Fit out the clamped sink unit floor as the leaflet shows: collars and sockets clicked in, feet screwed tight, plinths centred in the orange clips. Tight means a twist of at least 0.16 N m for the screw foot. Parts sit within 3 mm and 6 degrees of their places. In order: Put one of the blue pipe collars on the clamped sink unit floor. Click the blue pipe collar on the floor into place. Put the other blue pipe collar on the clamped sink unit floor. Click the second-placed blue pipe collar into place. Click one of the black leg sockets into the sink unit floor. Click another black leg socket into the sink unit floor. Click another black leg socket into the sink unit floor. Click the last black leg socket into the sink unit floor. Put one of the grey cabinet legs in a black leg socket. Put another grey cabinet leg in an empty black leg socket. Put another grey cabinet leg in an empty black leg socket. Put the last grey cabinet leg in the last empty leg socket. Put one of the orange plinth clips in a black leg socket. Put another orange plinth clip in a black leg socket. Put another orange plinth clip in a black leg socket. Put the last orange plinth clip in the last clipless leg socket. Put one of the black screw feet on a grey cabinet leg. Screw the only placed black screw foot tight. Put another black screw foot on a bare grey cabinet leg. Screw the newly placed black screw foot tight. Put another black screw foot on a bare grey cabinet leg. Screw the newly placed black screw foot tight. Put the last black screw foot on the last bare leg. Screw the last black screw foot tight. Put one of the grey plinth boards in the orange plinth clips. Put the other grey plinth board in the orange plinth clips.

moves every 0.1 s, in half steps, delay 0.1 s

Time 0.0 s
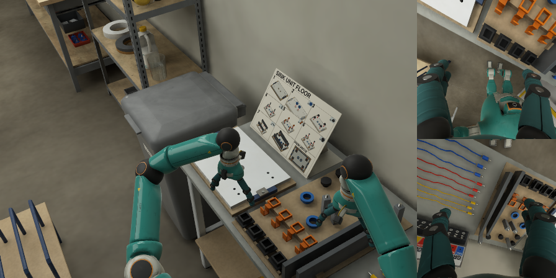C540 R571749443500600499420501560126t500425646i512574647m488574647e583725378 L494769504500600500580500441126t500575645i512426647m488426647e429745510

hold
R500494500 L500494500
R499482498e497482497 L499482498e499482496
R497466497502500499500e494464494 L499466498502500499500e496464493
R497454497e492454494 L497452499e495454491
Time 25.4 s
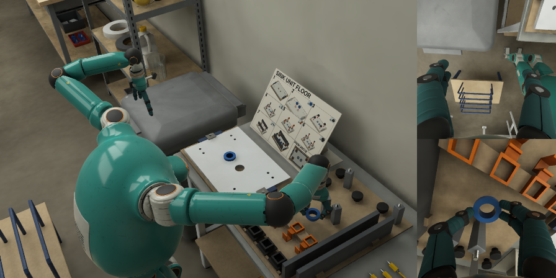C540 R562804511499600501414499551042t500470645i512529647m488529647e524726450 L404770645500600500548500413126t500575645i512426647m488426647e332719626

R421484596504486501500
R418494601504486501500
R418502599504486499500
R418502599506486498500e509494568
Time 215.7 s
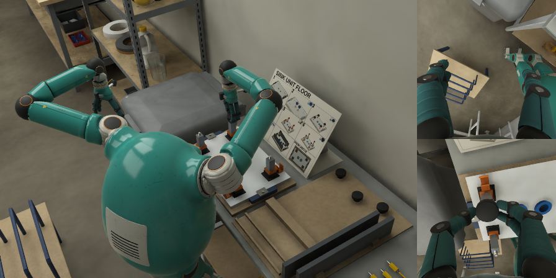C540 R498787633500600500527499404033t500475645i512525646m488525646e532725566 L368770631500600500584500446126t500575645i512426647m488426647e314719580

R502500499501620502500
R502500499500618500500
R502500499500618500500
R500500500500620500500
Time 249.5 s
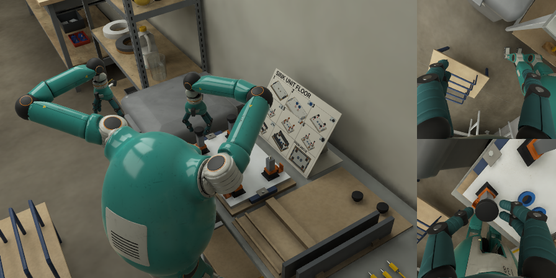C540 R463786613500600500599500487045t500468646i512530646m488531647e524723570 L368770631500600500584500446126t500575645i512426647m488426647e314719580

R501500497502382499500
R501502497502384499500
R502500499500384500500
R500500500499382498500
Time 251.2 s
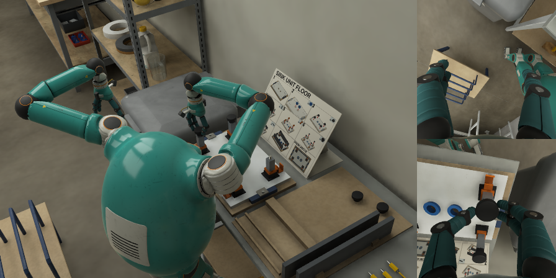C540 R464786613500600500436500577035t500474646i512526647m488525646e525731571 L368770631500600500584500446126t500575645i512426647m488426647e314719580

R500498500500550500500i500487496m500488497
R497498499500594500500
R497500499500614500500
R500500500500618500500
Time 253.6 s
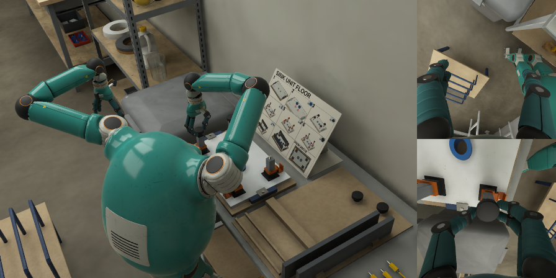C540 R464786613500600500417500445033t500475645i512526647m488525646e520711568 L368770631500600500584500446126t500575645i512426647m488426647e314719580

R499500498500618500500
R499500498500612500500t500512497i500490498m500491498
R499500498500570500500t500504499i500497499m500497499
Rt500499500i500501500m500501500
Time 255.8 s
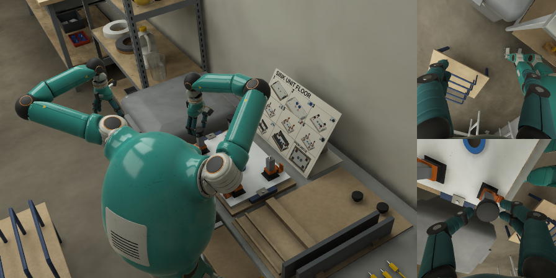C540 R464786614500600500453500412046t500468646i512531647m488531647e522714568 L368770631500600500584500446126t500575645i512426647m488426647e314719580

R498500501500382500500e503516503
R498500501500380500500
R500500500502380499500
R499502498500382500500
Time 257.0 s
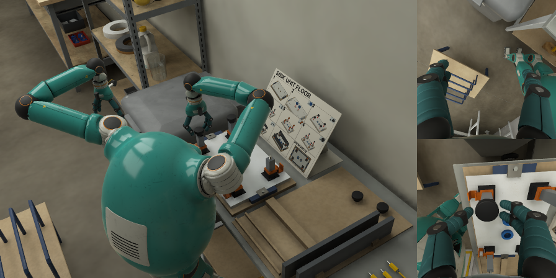C540 R463786613500600500575500567046t500468646i512531647m488531647e525727571 L368770631500600500584500446126t500575645i512426647m488426647e314719580

R500500500502382499500
R502500499499380498500
R502500499499380498500
R502500499500382500500
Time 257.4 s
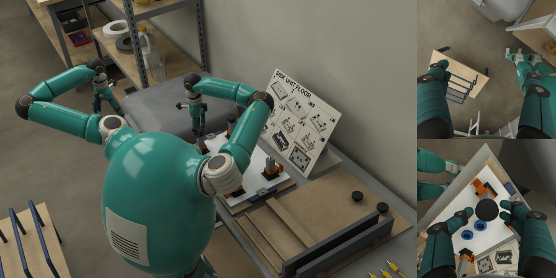C540 R464786613500600500506500600046t500468646i512531647m488531647e525729571 L368770631500600500584500446126t500575645i512426647m488426647e314719580

R502500499500390500500t500504500i500496500m500496500
R501500502500430500500t500505500i500495500m500495500
R501500502500474500500t500505500i500495500m500495500
R500500500t500505500i500495500m500495500
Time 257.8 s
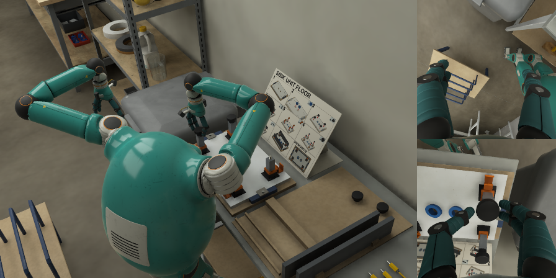C540 R464786613500600500438500578041t500471646i512529647m488529647e525732571 L368770631500600500584500446126t500575645i512426647m488426647e314719580

Rt500505500i500495500m500495500
Rt500501500i500499500m500499500
Rt500507498i500495499m500496499
Rt500513496i500491497m500492498
R500502500500508500500t500516494i500487496m500488496
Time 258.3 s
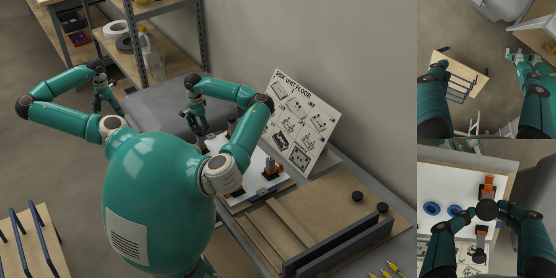C540 R464786613500600500436500577035t500474646i512526647m488525647e525732571 L368770631500600500584500446126t500575645i512426647m488426647e314719580

R500500500500550500500t500515495
R499500498500594500500t500516495i500487497m500488497
R497500499500614500500i500487496e497482499
R498500501500618500500t500515495
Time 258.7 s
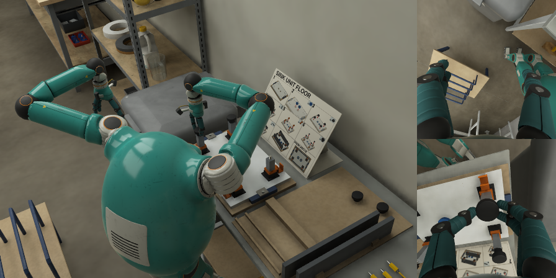C540 R464786613500600500488500599033t500475645i512526647m488525646e525730571 L368770631500600500584500446126t500575645i512426647m488426647e314719580

R498500501500620500500
R498500501500620500500
R498500501501620502500
R499500503501620502500
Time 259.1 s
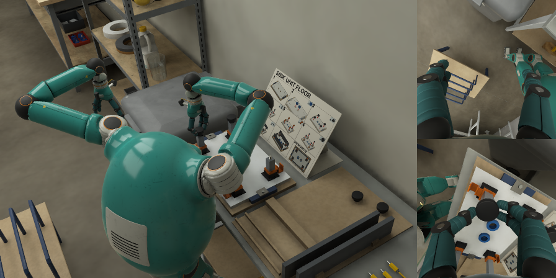C540 R463786613500600500562500579033t500475645i512525647m488525646e525728571 L368770631500600500584500446126t500575645i512426647m488426647e314719580

R501500502498620501500
R500500500498618501500
R499500503500618500500
R501500502500620500500e494478495
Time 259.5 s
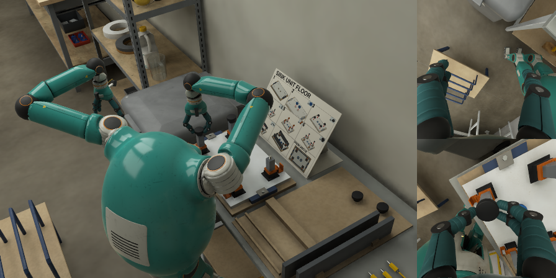C540 R463786613500600500600500501033t500475645i512525647m488525646e524725570 L368770631500600500584500446126t500575645i512426647m488426647e314719580

R501500502500620500500
R501500502500620500500
R501502502500618500500
R503500501500618500500
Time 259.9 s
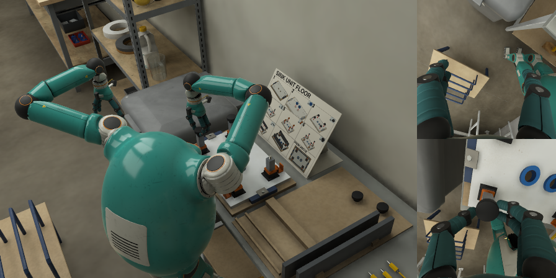C540 R463786613500600500564500423033t500475645i512525647m488525646e523721570 L368770631499600500584500446126t500575645i512426647m488426647e314719581

R503500501501620502500
R502500499501620502500
R502500499500618500500
R503500501500618500500e490472495
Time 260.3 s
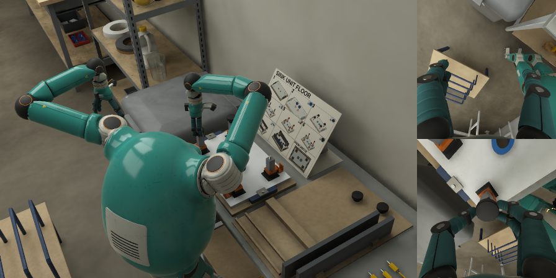C540 R464786614500600500469500405033t500475645i512525646m488525646e522716569 L368770631500600500584500446126t500575645i512426647m488426647e314719581

R502500499500620500500
R502500499500620500500
R502500499500620500500
R502500499500620500500
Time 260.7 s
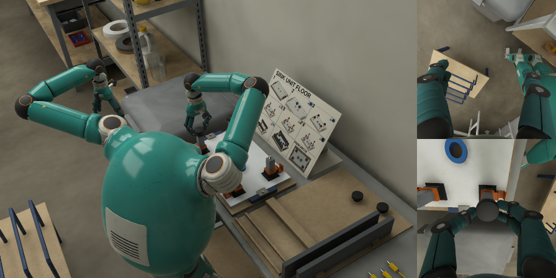C540 R464787613500600500407500464033t500475645i512525646m488525646e520710567 L368770631500600500584500446126t500575645i512426647m488426647e314719580

R499500498501618502500
R499500498501610502500t500512497i500490498m500491498
R499500498500570500500t500504499i500497499m500497499
R500500500t500499500i500501500m500501500
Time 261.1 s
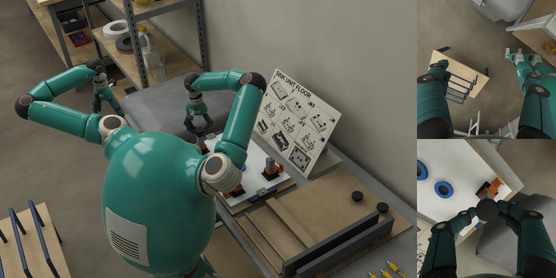C540 R464787613500600500407500536034t500475645i512526647m488525647e517705566 L368770631500600500584500446126t500575645i512426647m488426647e314719581

R500500500500504500500t500498500i500502500m500502500
Rt500497500i500503500m500503500
Rt500496500i500504500m500504500
Rt500495500i500504500m500504500
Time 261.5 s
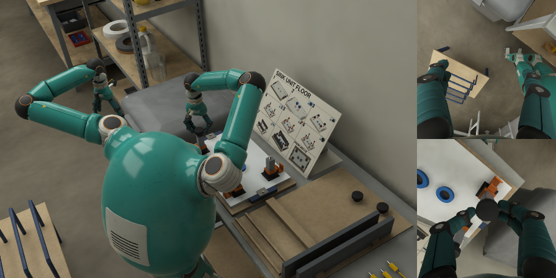C540 R464787613500600500408500538040t500471646i512529647m488528647e517705566 L368770631500600500584500446126t500575645i512426647m488426647e314719581

Ri500502500
Rt500498500
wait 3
R500500500500450500500
R501500502500400500500
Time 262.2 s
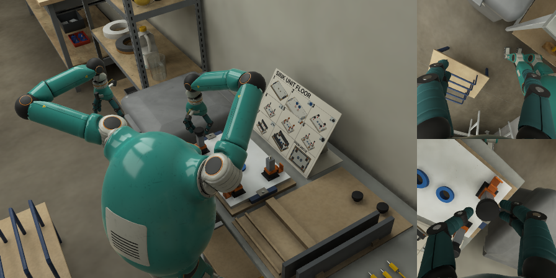C540 R464787613500600500408500538046t500468645i512531647m488531647e517705566 L368770631500600500584500446126t500575645i512426647m488426647e314719580

R501500502499382498500
R501500502499382498500
R498500501500382500500
R498500501500382500500
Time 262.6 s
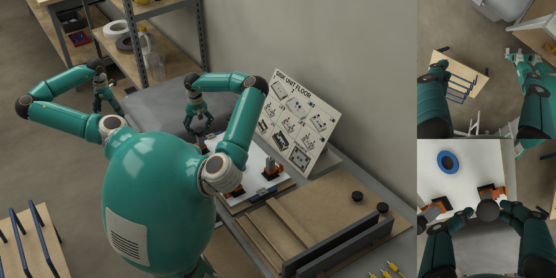C540 R464787614500600500413500450046t500468645i512531647m488531647e521713568 L368770631500600500584500446126t500575645i512426647m488426647e314719580

R498500501502380499500e506518505
R498502501502380499500
R498500501500380500500
R498500501499382498500
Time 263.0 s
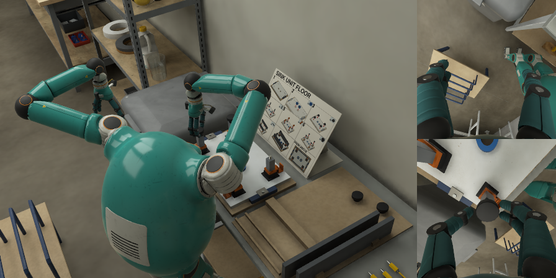C540 R463787614500600500485500401046t500468645i512531647m488531647e522717569 L368770631500600500584500446126t500575645i512426647m488426647e314719580

R498500501502382499500
R499500498500380500500
R499500498499380498500
R499500498502382499500
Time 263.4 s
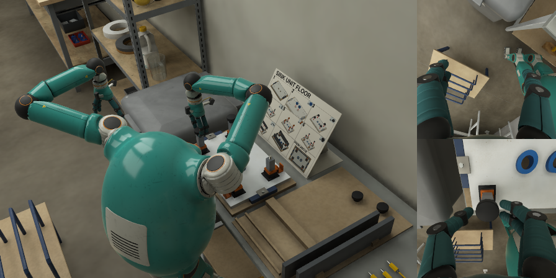C540 R463787613500600500559500419046t500468645i512531647m488531647e523721570 L368770631500600500584500446126t500575645i512426647m488426647e314719580

R499500498502382499500
R500500500500380500500
R499500498500380500500e501510504
R499502498500382500500
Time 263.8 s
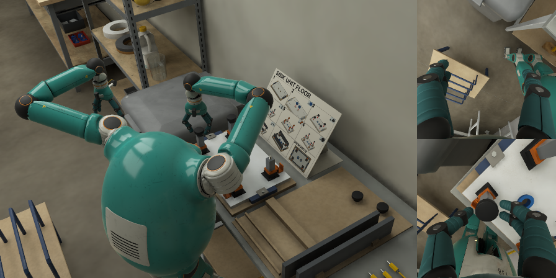C540 R463786613500600500600500495046t500468645i512531647m488531647e524725570 L368770631500600500584500446126t500575645i512426647m488426647e314719580

R501500497502380499500
R502500499502380499500
R502500499499382498500
R500502500499380498500
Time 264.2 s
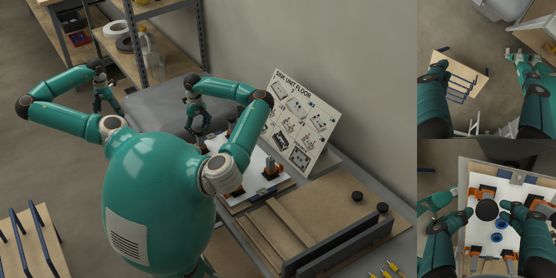C540 R463786613500600500566500575046t500468645i512531647m488531647e525728571 L368770631500600500584500446126t500575645i512426647m488426647e314719580

R500500500500380500500
R502500499500380500500
R502500499500382500500
R502500499500390500500t500504500i500496500m500496500
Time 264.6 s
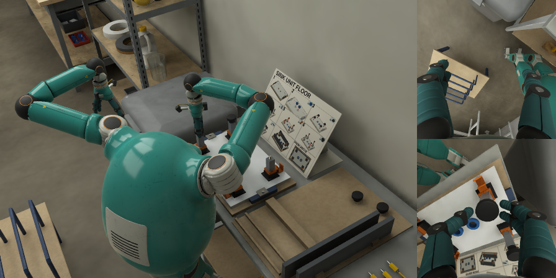C540 R464787613500600500472500596046t500468645i512531647m488531647e525732571 L368770631500600500584500446126t500575645i512426647m488426647e314719580

R501500502500430500500t500505500i500495500m500495500
R500500500500474500500t500505500i500495500m500495500
R500500500t500505500i500495500m500495500
Rt500505500i500495500m500495500
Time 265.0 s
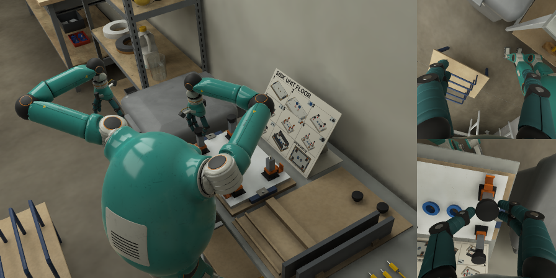C540 R464787613500600500435500576038t500472646i512527647m488527647e525732571 L368770631500600500584500446126t500575645i512426647m488426647e314719580

Rt500503499i500497499m500498499
Rt500509497i500493498m500494498
Rt500514495i500489497m500490497
R500500500500508500500t500515495i500488497m500489497
R500500500500550500500t500515495i500487496m500488497e499488498
R499500498500594500500
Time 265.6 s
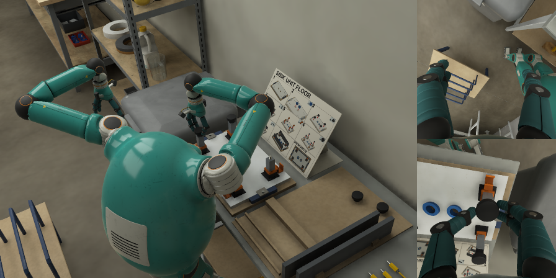C540 R464787613500600500437500578033t500475645i512525647m488525646e525732571 L368770631500600500584500446126t500575645i512426647m488426647e314719580

R497500499500614500500
R498500501500618500500
R498500501500620500500
R500500500500620500500
